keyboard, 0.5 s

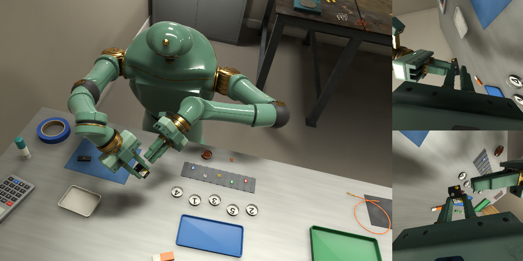R -83 764 528, 60 80 -7, 60 -38 71, 24. L -61 766 580, -61 39 -70, 59 80 -7, 13. Camera 908, 8 73 68, 99 -10 0

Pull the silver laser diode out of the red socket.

R> x9 L> a11 f2 s16
